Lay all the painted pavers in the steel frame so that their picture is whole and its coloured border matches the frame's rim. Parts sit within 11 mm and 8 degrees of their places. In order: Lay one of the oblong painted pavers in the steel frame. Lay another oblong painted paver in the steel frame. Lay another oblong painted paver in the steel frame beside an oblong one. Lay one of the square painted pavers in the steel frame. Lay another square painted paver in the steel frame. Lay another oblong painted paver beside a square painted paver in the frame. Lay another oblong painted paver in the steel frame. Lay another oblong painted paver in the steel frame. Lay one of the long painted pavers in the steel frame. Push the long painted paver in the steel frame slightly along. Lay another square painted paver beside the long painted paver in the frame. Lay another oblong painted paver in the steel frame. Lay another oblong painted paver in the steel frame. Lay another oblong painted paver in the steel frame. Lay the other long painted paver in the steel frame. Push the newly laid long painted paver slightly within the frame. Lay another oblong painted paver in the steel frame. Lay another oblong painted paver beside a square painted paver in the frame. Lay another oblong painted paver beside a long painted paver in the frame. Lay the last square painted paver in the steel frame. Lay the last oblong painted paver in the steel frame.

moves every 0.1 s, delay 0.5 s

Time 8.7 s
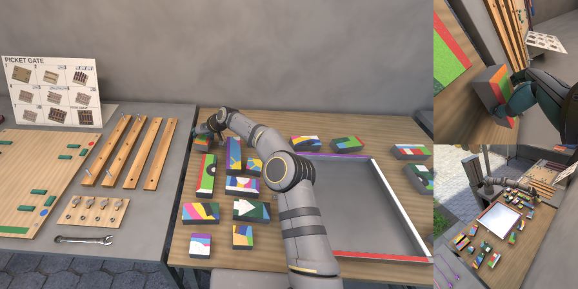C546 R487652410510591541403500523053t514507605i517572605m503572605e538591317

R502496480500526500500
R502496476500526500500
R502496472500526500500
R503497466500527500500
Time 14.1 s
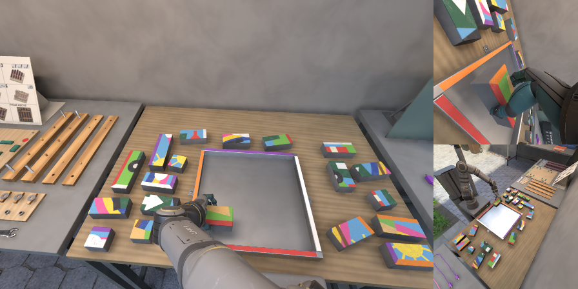C546 R494644318542591498507499600053t512507605i518572606m503572605e515553245

Re506496509
Re511494517
Re514492522
R501499501e511495519
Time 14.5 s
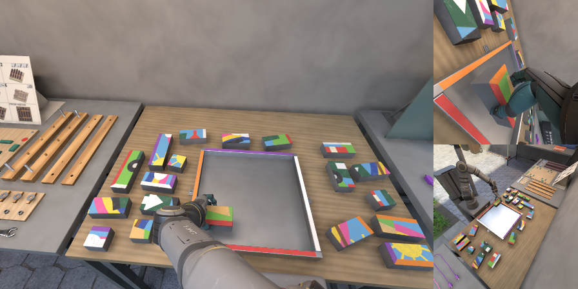C546 R495644318542591498507499600053t512507605i518572606m503572605e516553245

R501502501e501500511
R501506501501501499500e492503503
R501509501501501498500e484506497
R500509501501501498500e483507496
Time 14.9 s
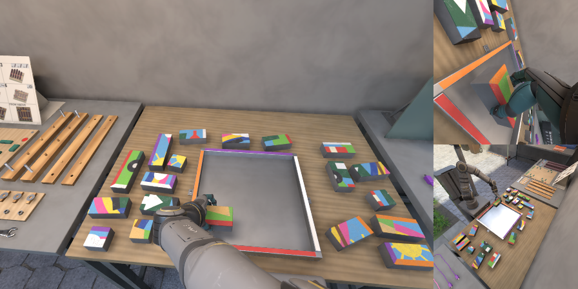C546 R495645318542591498507499600053t512507605i518572606m503572605e518552247

R501507501e487506496
R501506501e491505498
R501508501e490505498
R501512501e486507498
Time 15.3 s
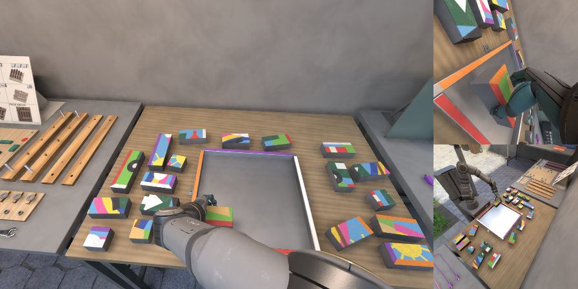C546 R495646318542591498507499600053t512507605i518572606m503572605e519551251

R499516500e482510497
R498518500e481511498
R498519500e482511502
R498517501e485509505
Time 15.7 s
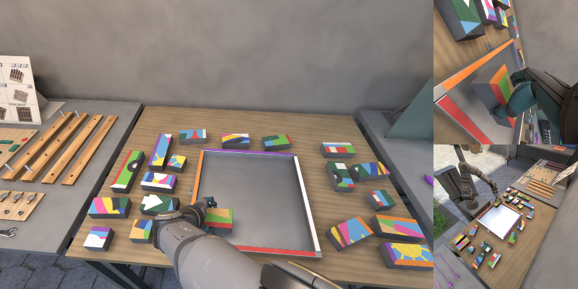C546 R495649318544590498508498600053t512507605i518572606m503572605e514553250

R499513500e490507505
R500509501t501520498i499487499m500492499
Rt500503500i500498500m500499500
R501500500498500500500t500499500i500501500m500501500
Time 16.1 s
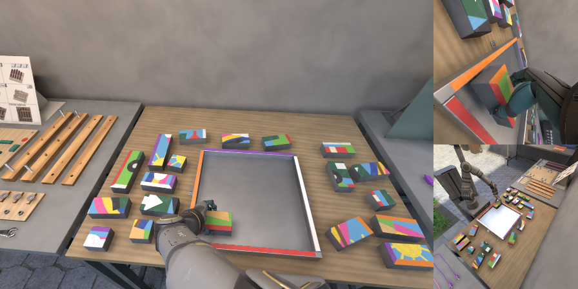C546 R494654318544590498508498600053t512507605i518572606m503572605e508556249

R501499500497500500500t501499500i500501500m500501500
R501496501493500501500t501499500i500502500m500502500
R501492502487500502500t501498500i500502500m500502500
R501489502481500502500t500492499i500508500m500507500
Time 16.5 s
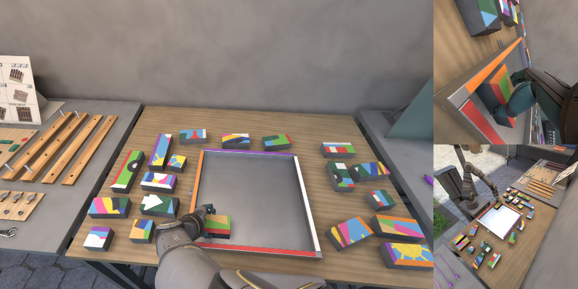C546 R494659318544590498508498600053t512507605i518572606m503572605e504558250

R501488501479500502500t500494500i500506500m500505500
R501489497482500501500t500497500i500503500m500502500
R500493491i500498500
R500497485
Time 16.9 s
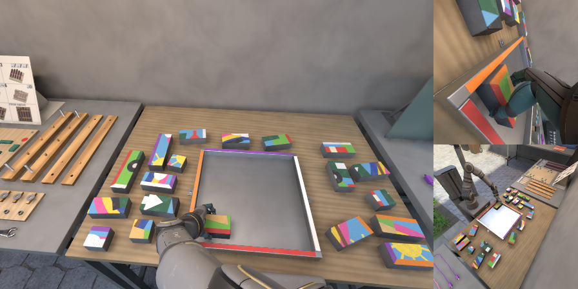C546 R494659318544590496508501600058t512504605i518574605m503574606e505558251

R500499484t500501500
R500499485i500496500
R500499490m500498499
Ri500495500m500497499
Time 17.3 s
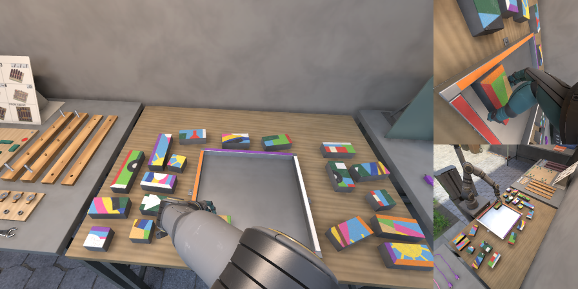C546 R494656318542588477508522597069t512498604i518581606m503580606e511554258

R501498499
R501497502
Ri500496501
hold
